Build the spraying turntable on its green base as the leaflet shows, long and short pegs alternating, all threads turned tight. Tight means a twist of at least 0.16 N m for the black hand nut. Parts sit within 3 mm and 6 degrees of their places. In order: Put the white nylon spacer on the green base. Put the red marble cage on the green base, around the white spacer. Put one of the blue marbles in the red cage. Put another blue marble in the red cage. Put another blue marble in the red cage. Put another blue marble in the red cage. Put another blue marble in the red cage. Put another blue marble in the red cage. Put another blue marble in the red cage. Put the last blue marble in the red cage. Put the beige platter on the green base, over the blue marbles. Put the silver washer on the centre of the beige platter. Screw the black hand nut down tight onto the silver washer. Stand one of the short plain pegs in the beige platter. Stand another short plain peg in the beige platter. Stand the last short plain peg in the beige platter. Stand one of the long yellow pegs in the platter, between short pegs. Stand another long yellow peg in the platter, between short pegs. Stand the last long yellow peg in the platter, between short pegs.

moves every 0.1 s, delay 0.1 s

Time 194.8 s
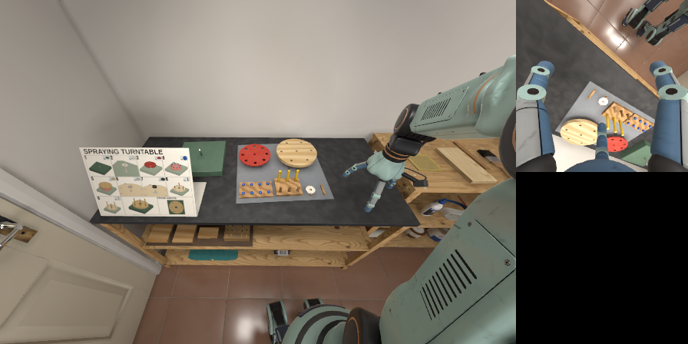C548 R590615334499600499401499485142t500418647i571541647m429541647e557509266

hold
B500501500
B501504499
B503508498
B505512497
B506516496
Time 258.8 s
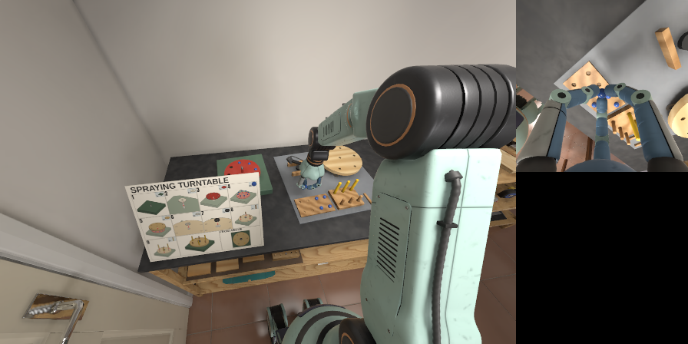C548 R547643360500600501583499556011t500487645i511507646m488507646e548523292

R460495533501496501500
R458498533502495501500
R456500530502495501500
R454500528503495501500
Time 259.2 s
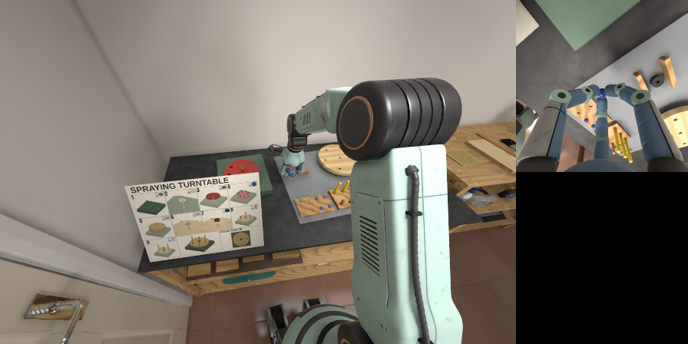C548 R529640374499600503579499562011t500487645i511507646m488507646e542529298

R453500525503495501500
R452500523502495502500
R451500520502495502500
R450500519503495501500
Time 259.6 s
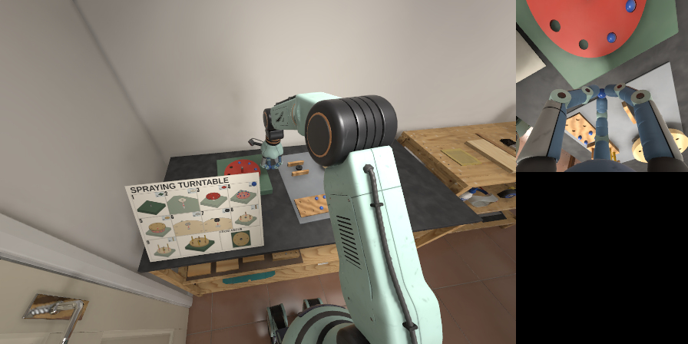C548 R508640384497600505574499568011t500487645i511507646m488507646e533538305

R450500517503495501500
R449500515503495501500
R449500514503495501500
R449500513502495501500
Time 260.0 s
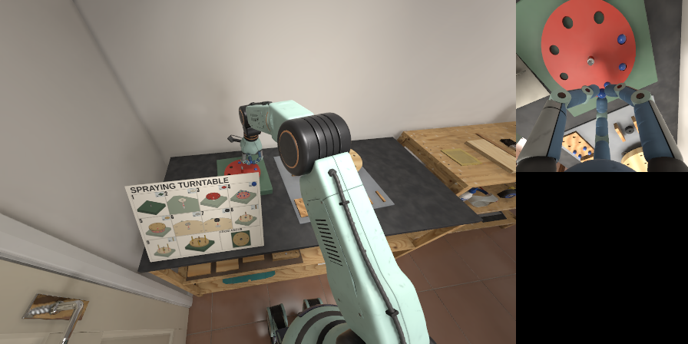C548 R486640391496600509568497573011t500487645i511507646m488507646e523548309

R453501512502495501500
R458501510502496501500
R470500507502497501500
R482500504
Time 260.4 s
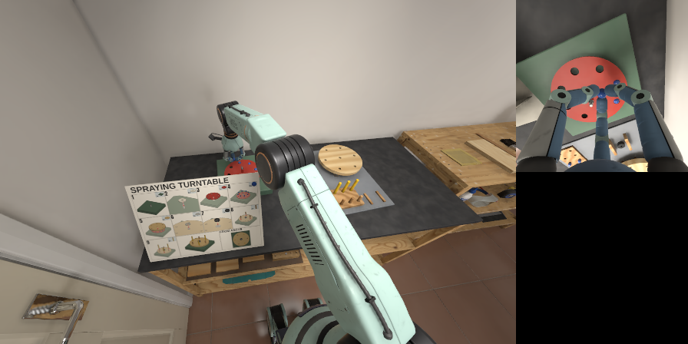C548 R466640396494599510563495577011t500487645i511507646m488507646e512563313

R492500502
hold
R500500500
hold
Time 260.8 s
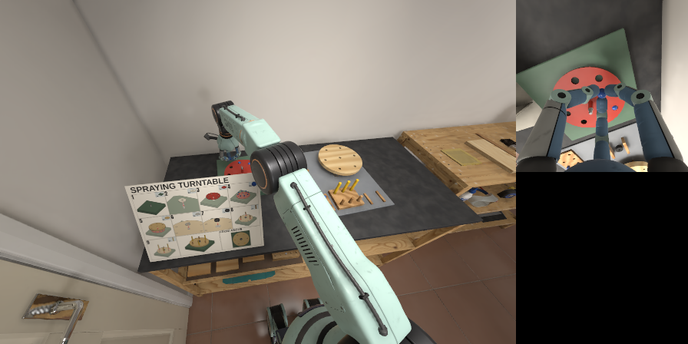C548 R463640396494599511563495578011t500487645i511507646m488507646e509568314

hold
R500504500
R499509500
R499517500
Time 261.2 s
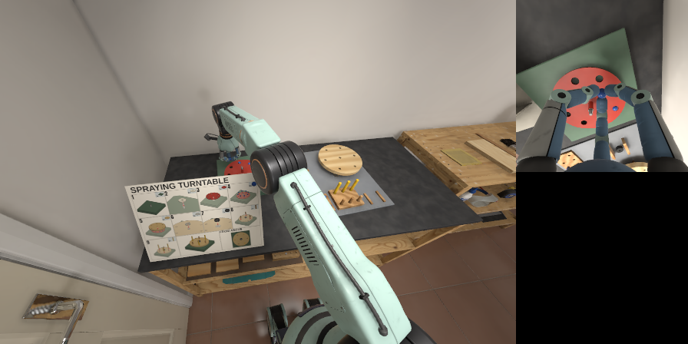C548 R463642396494599511563495578011t500487645i511507646m488507646e509568314

R499522500
R499521500
R499516500
R500512500
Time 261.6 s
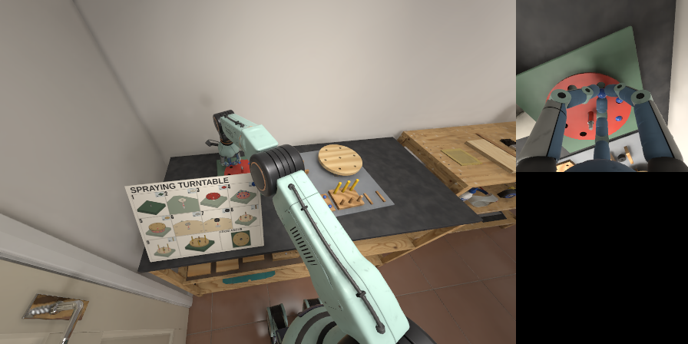C548 R462650396494599511563495578011t500487645i511507646m488507646e509571314

R500509500t500505498i493496497m508496496
R500505500t500502499i498499499m503499499
Rt500499500i501501500m499501500
Rt500497500i503502500m497502500
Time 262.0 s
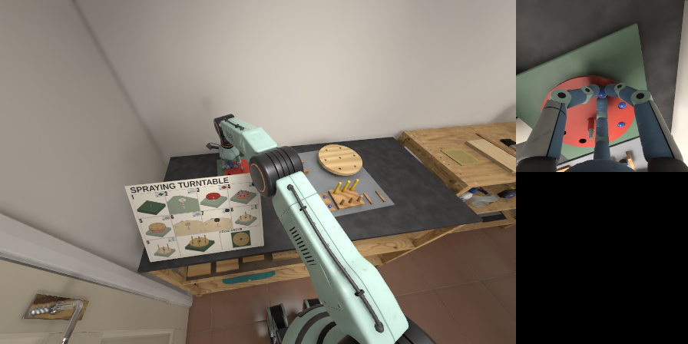C548 R462653396494599511563495578012t500486646i512507646m488507646e508573315

Rt500496500i503502500m496502500
hold
Rt500497500i503501500
Ri502501500m498501500
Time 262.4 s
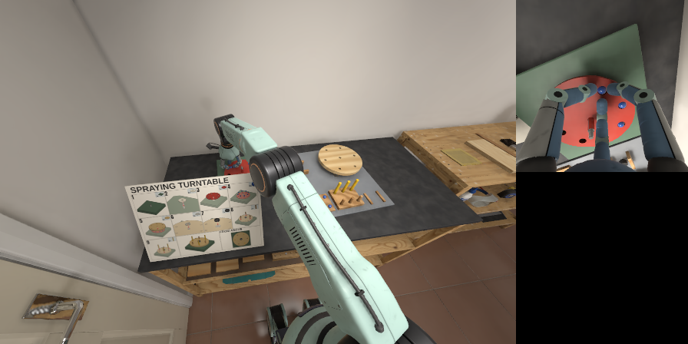C548 R462653396494599511563495578020t500482646i515509646m484509646e508572315

Rt500498500i502501500
Rt500498501
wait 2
R500494500
R501486500
R503474499
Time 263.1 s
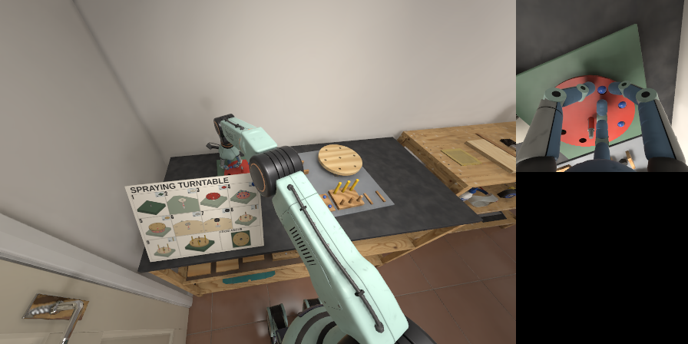C548 R462652396494599511563495578025t500479647i517510646m483510646e509572315

R508466496500501500500
R521468489499504500500
R535478481498507500500
R543489477498509500500
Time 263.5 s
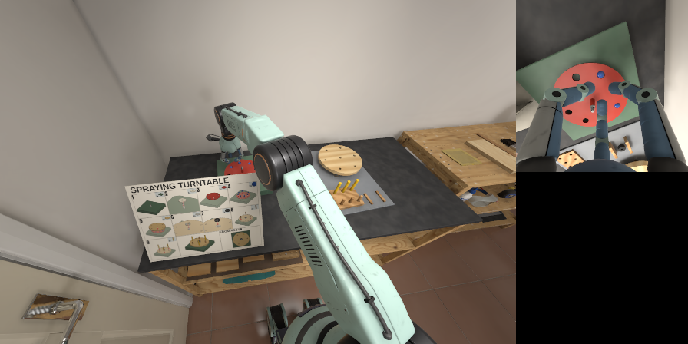C548 R467640394494599511565495576025t500479647i517510646m483510646e512560312

R546496476497510500500
R546500477497509500500
R546500477498509500500
R546500476498510499500
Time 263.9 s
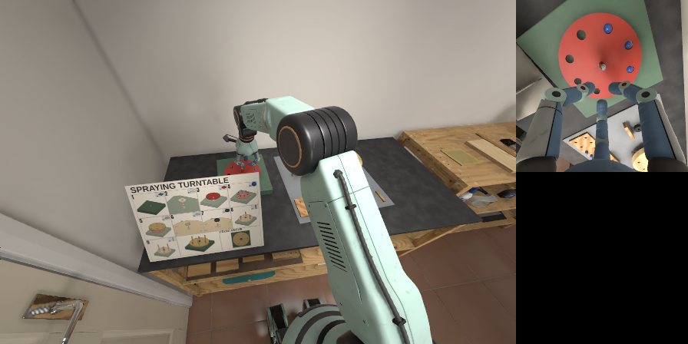C548 R487637384495599509575498566025t500479647i517510646m483510646e523541304

R546500476497510499500
R546500476497509500500
R546500476497509500500
R547500476498510499500
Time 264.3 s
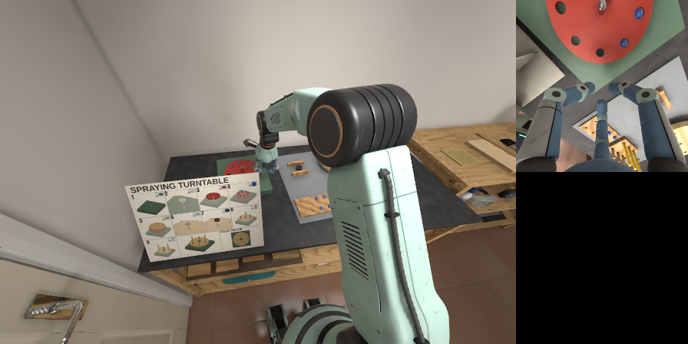C548 R507637374496600507584500555025t500479647i517510646m483510646e533530297

R546500476498510499500
R546500476497510499500
R546500477497509499500
R546500477498509499500
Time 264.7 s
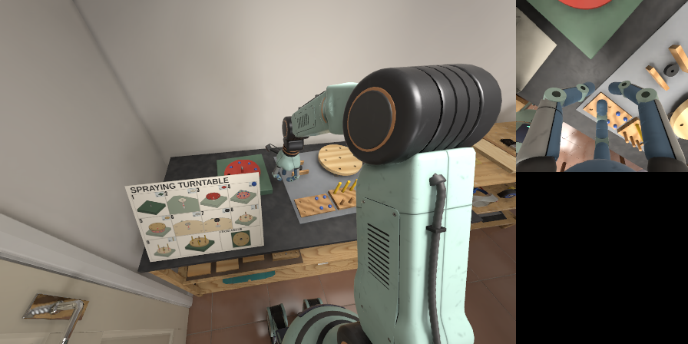C548 R528637363497600505591501541025t500479647i517510646m483510646e541523290

R546501476498510499500
R546500476498510499500
R547501476498509499500
R545505477498509498500
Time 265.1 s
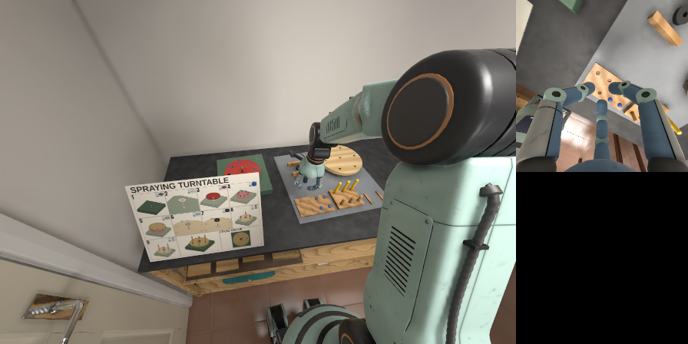C548 R548637353498600503596501528025t500479647i517510646m483510646e549518284

R539511480498508498500
R529521486498506499500
R518528492499504499500
R508525496
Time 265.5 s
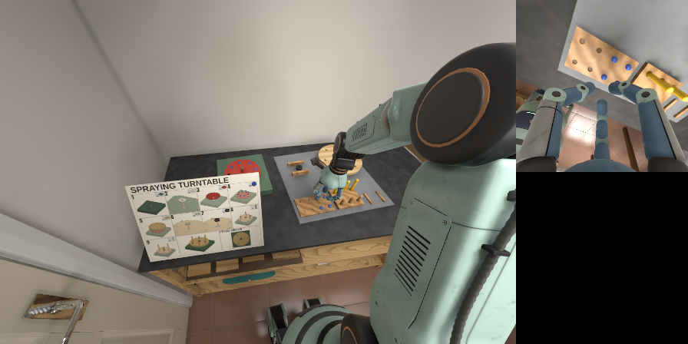C548 R565642344499600500599501516025t500479647i517510646m483510646e554517283

R502516499
R500507499
hold
R500500500
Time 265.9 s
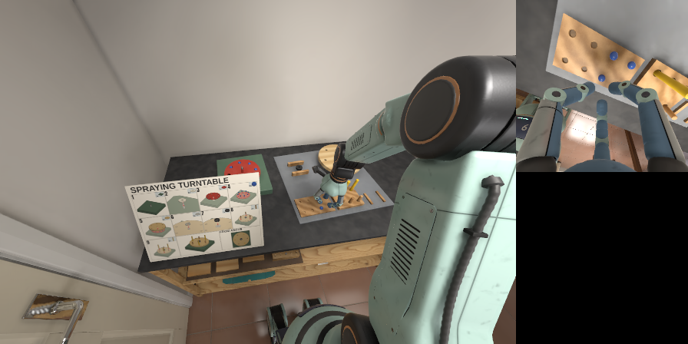C548 R567650343500600500599500515025t500479647i517510646m483510646e556520287

hold
hold
R500504500
R499510500
R499518501
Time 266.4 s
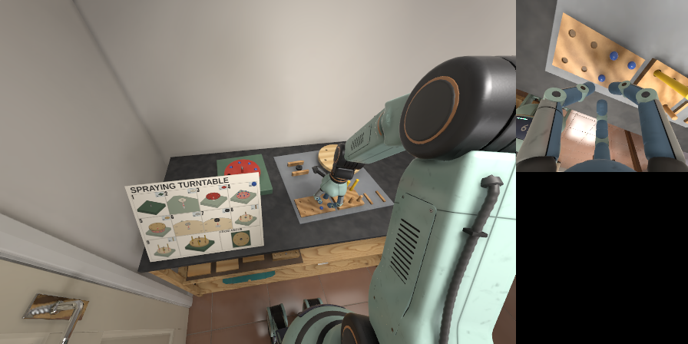C548 R567651343500600500599500515025t500479647i517510646m483510646e556521288

R500523501
R500522501
R500518500
R500513500
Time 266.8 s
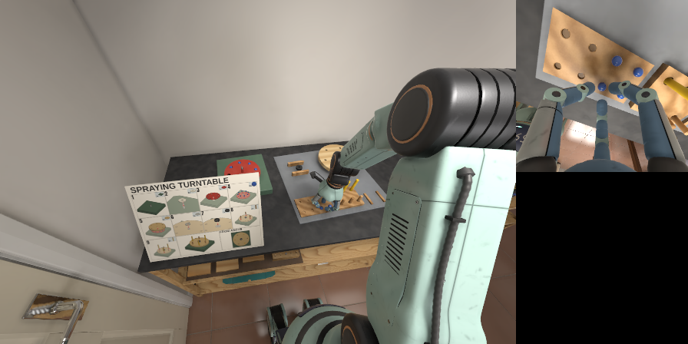C548 R567659343500600500599500515025t500479647i517510646m483510646e557525294

R500509499
R500505500
hold
hold
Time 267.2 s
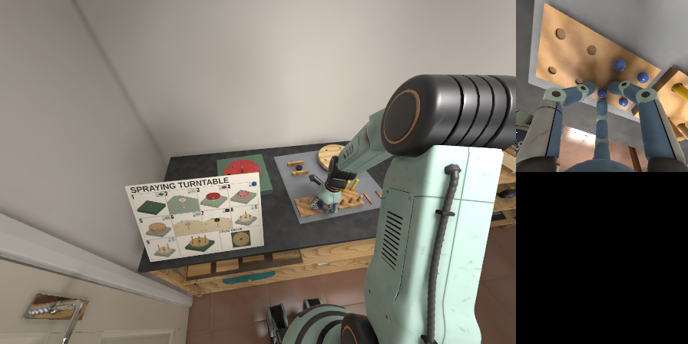C548 R567663343500600500599500515024t500480646i517510646m483510646e557527296

Rt500504500i497498500m503498500
hold
Ri496498500
Rt500504500i496498500m503498500
Rt500504500i496498500m503498500
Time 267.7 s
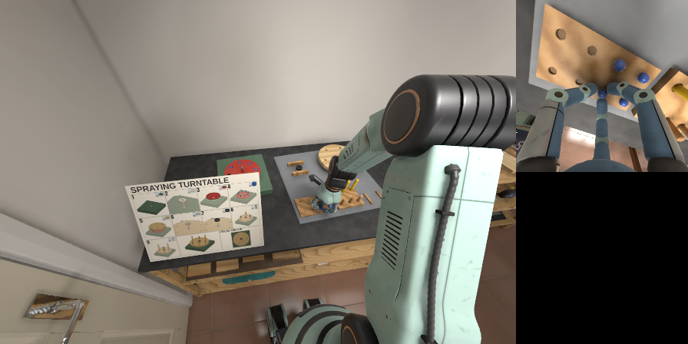C548 R567663343500600500599500515018t500483646i515508646m485508646e557527296

Rt500504500i496498500m503498500
Rt500504500i501500500m499501500
Rt500501499i498499499m502500499
Rt500504498i494497497m506497497
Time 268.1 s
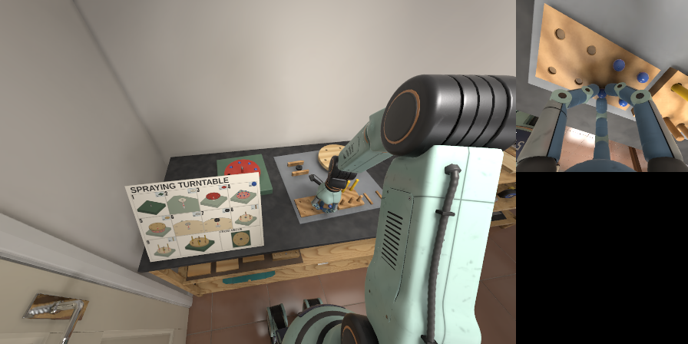C548 R567663343500600500599500515014t500487647i513507647m486508646e557527296

Rt500506497i489494495m511494495
Rt500507496i489494494m511494494
Rt500507497m510495495
hold
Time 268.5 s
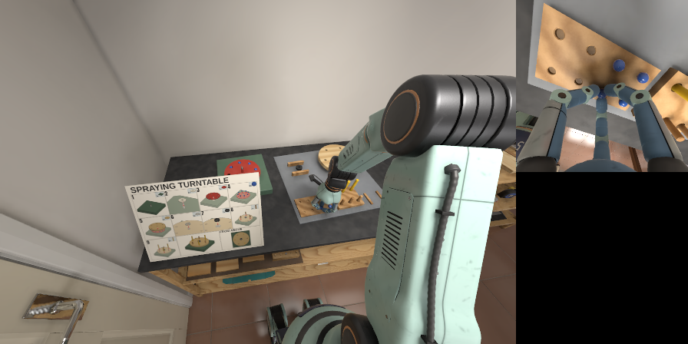C548 R567663343500600500599500515011t500487645i511506646m487507646e557527296

R500502499
hold
R500501499
R500496499
R500488499
R498475501
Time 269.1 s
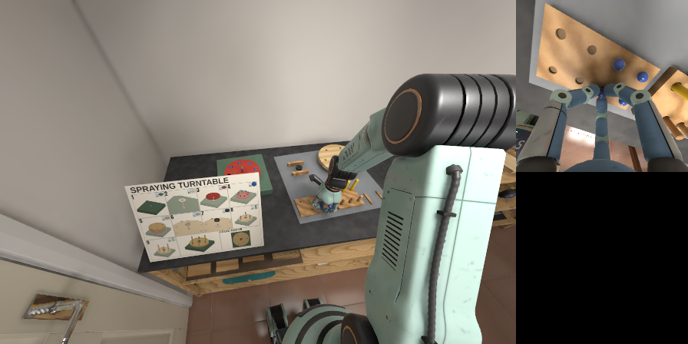C548 R567662343500600500599500515011t500487646i511506646m487507646e557527296

R493464503
R483460507
R473462511
R462473515
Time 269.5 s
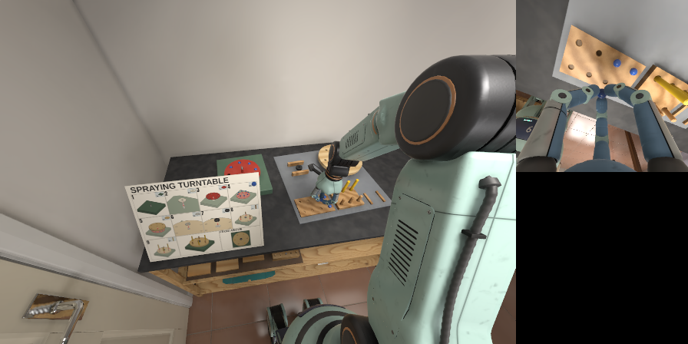C548 R562647345500600501599500515011t500487646i511506646m487507646e554520287

R456485518
R453493519
R452498519
R451500520
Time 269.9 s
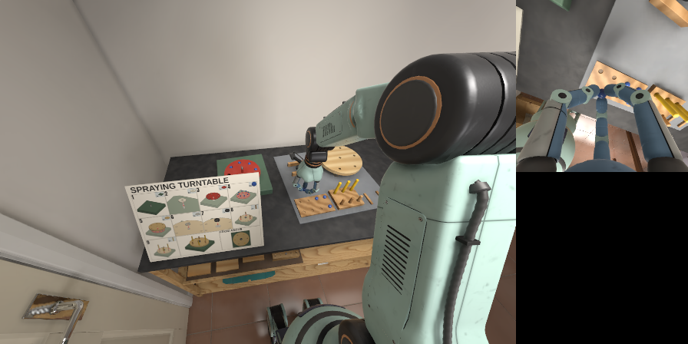C548 R542640353501600500599499515011t500487646i511506646m487507646e547519286

R450501520500500501500
R451500519
R452500519
R452500519
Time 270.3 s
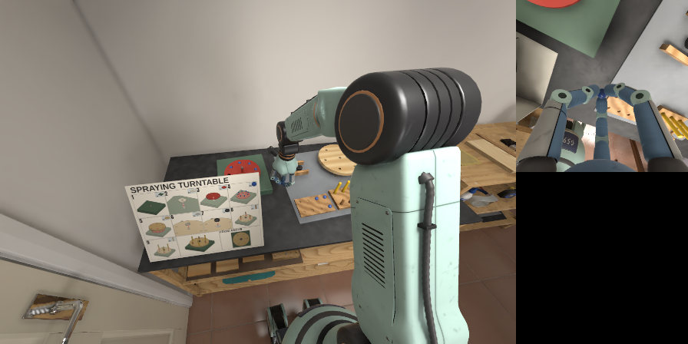C548 R521640361501600500599499515011t500487646i511506646m487507646e539525292

R452500519
R451500519
R451500519
R452500520
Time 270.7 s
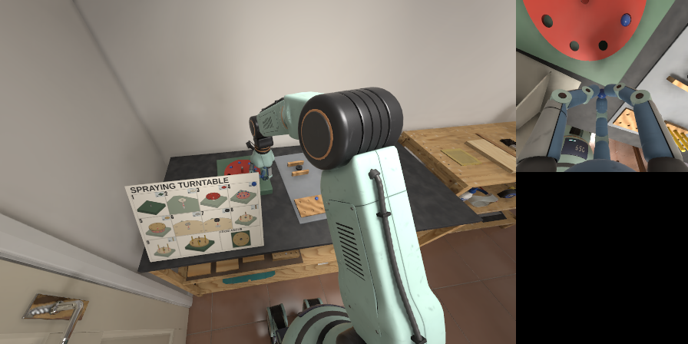C548 R499640369501600499599499515011t500487646i511506646m487507646e529533299

R451500520
R452500519
R452500519
R455501518
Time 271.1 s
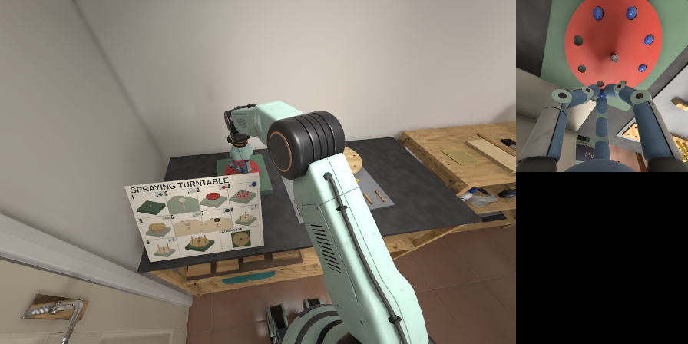C548 R478640378501600499599499515011t500487646i511506646m487507646e518545305

R460501516
R472500512i490496495m509494495
R482500507
R493500503500501501500
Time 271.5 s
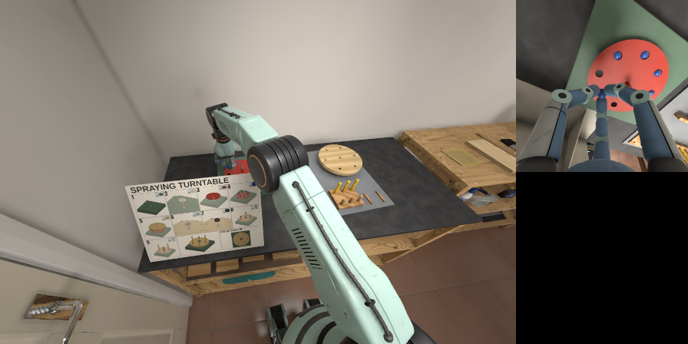C548 R463640383501600499599499515011t500487646i511506646m487506646e508562310

hold
hold
hold
hold
R499504500
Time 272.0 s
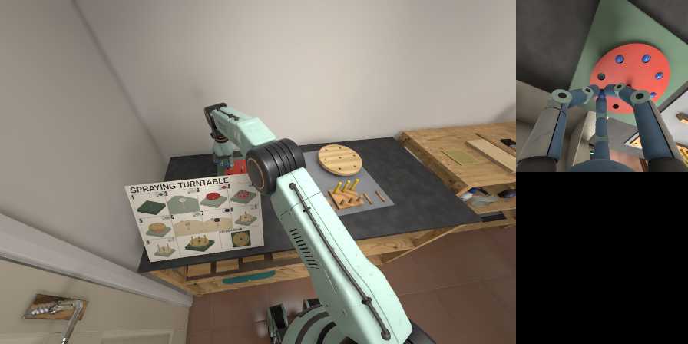C548 R462640384500600499599500514011t500487646i511506646m487506646e507564311

R499509500
R499517500
R499523500
R500522500
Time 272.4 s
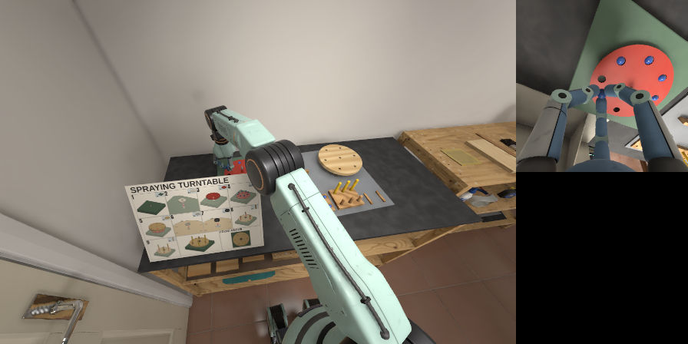C548 R461644384500600499599500514011t500487646i511506646m487506646e507566311

R500518500
R500513500
R500509500t500505497i493496496m508497496
R500505501t500502499i498499499m503499499
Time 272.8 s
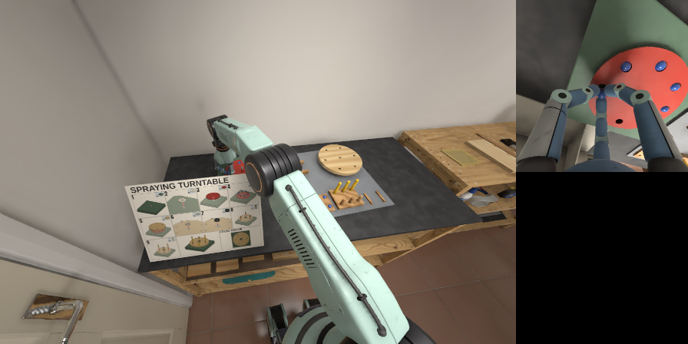C548 R461653384500600499599500514011t500487646i511506646m487506646e506569312

Rt500499500i501501500m499500500
Rt500497500i503502500m497501500
Rt500495500i504502500m496502500
Ri503502500
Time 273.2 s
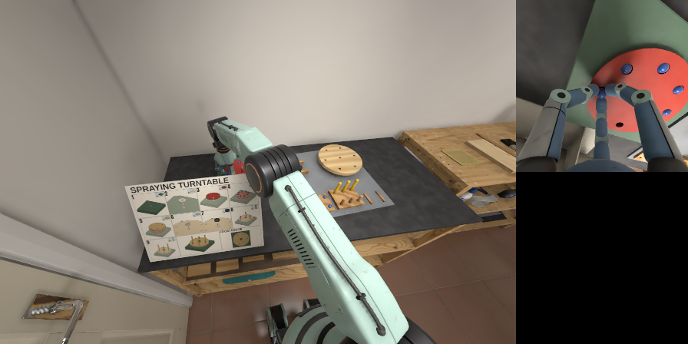C548 R461654384500600499599500514014t500486646i513507646m486507646e506570313

Rt500497500i503502500
Rt500498500m499501500
Rt500498501i502501501
Rm500501501
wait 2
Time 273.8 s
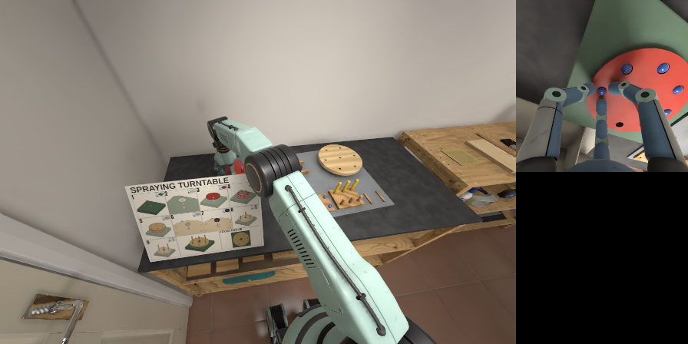C548 R461654384500600499599500514025t500480647i517510647m482510647e506570313

hold
R500494500
R500486499
R503474498501499500500
R509466497
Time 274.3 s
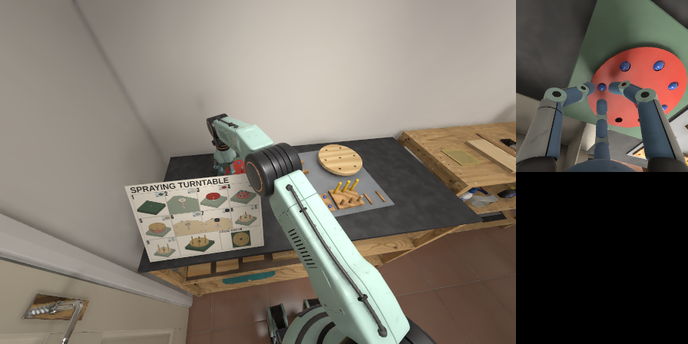C548 R461650384500600500599500514025t500480647i517510647m482510647e506568312

R524468493500497500500
R539479489499496500500
R548488487499495500500
R549497486500494500500
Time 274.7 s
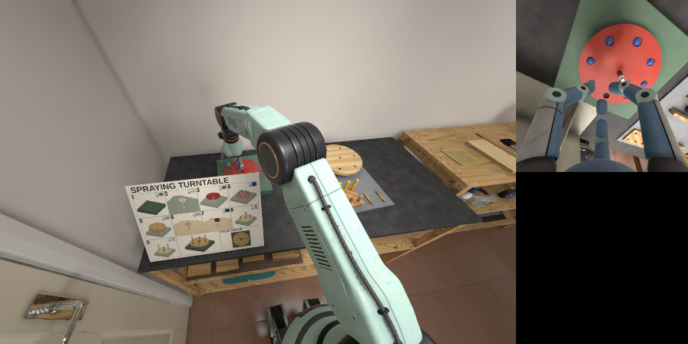C548 R474638381499600500598500519025t500480647i518510647m483510647e513552308

R550500485500494499500
R551500485500494499500
R551500486499494500500
R551500486499494500500
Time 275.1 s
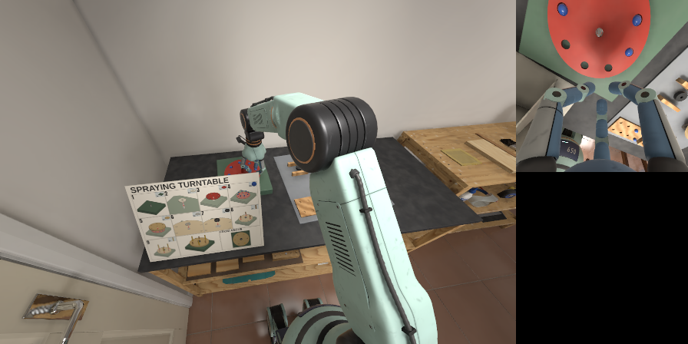C548 R496638374499600501596500528025t500480647i518510647m483510647e525537302

R549500486500494499500
R550500486500494499500
R550500486500494499500
R550501486499494499500
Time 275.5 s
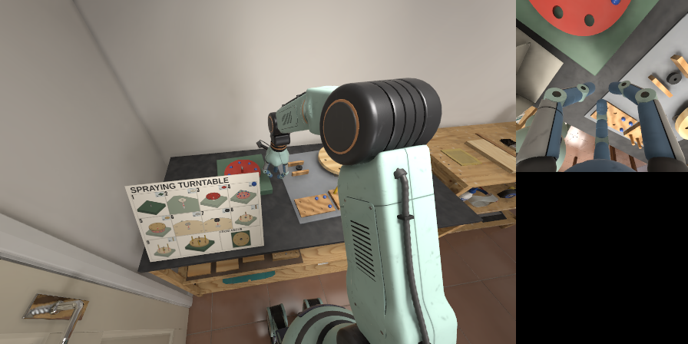C548 R518638368499600501593500537025t500480647i517510647m483510647e536529297

R550501486499494499500
R550500486500495499500
R550500485500495499500
R549501486500494500500
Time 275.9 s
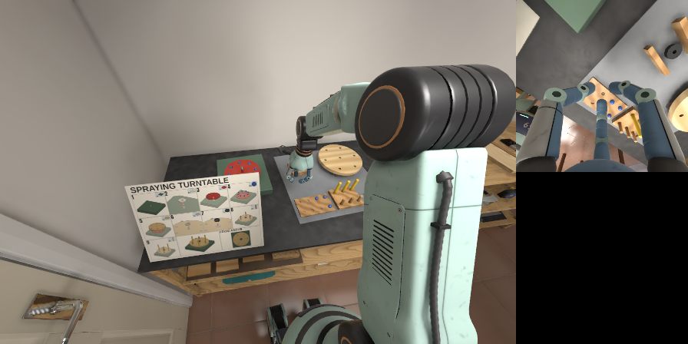C548 R541638362499600501589500545025t500480647i517510647m483510647e545524292

R549504486500494500500
R545510487499495499500
R533520491499496499500
R520527495500497499500
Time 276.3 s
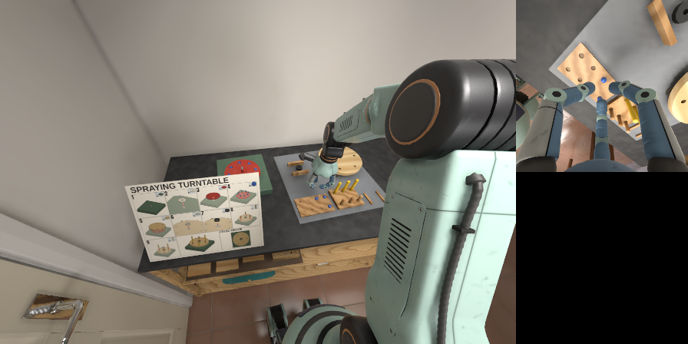C548 R561641357499600500585501552025t500480647i517510647m483510647e552521290

R509524498
R503516499
R500508500
R500503500
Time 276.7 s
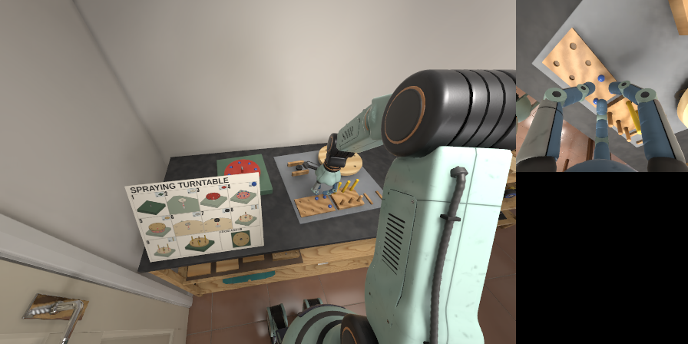C548 R565650356500600500584500554025t500480647i517510647m483510647e555525294

hold
R500500500
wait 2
R500504500
R500509500
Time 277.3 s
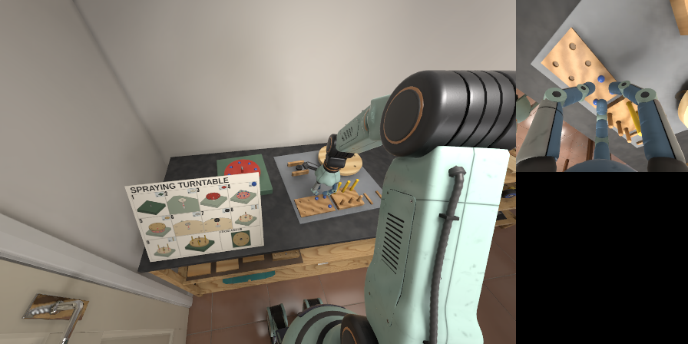C548 R565650356500600501584500554025t500480647i517510647m483510647e555525294

R499517499
R499522499
R500522500
R500518500500500500500
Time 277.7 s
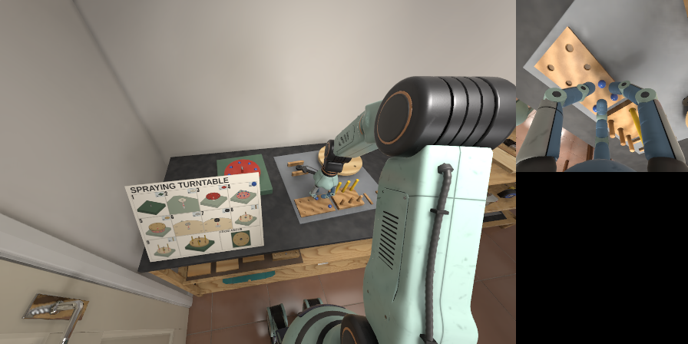C548 R564657355500600500584500554025t500480647i517510647m483510647e556528298

R500513500
R500509500
hold
hold
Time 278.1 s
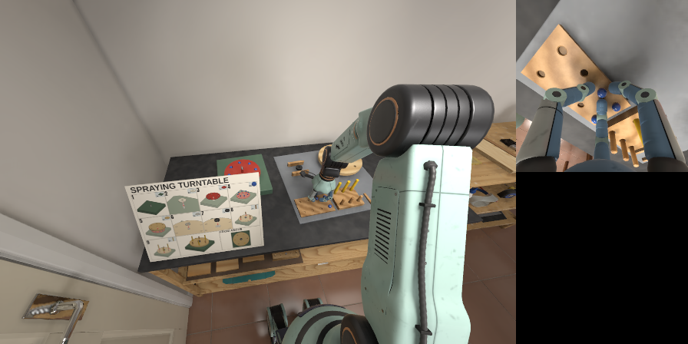C548 R564663356500600500584500554024t500480647i517510647m483510647e556532301

Rt500505500i495497500m505497500
hold
R500503500t500505500i495497500
Rt500505500i495497500m505497500
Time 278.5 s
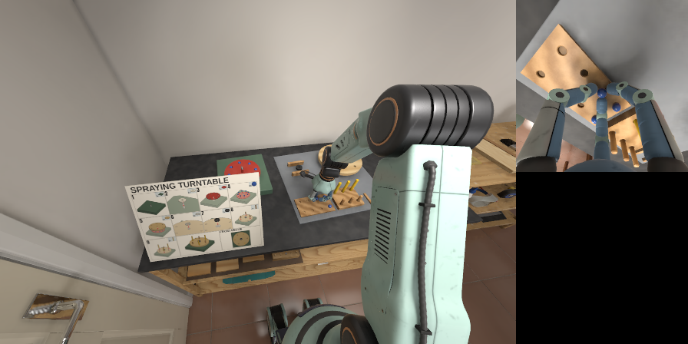C548 R564663356500600500584500554016t500484647i514508647m486508647e556532301

Rt500505500i495497500m501500500
Rt500501499i498499499m501500499
Rt500503498i494497497m506497497
Rt500506496i491494494m511494494
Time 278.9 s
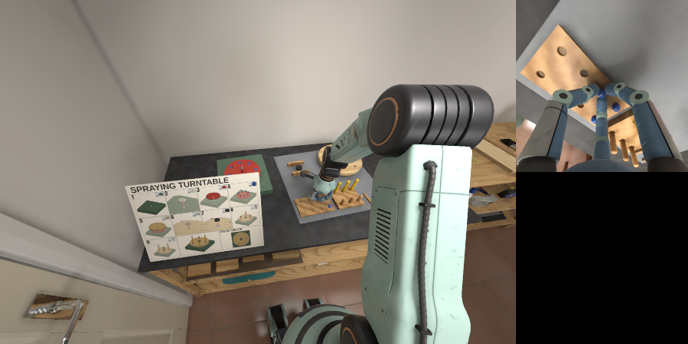C548 R564663356500600501584500554013t500486647i512507647m487507647e556532301

Rt500509496i489493494m513493494
hold
Ri489494494m511494494
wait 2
R500495499
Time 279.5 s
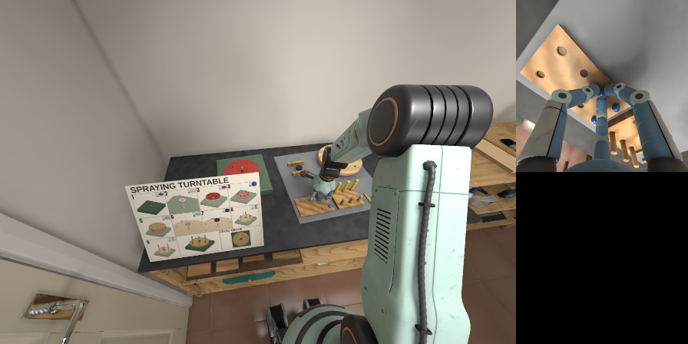C548 R564663356500600500584500554011t500487646i511506646m488507646e556532301

R499487500
R496472501
R491461501
R479458503
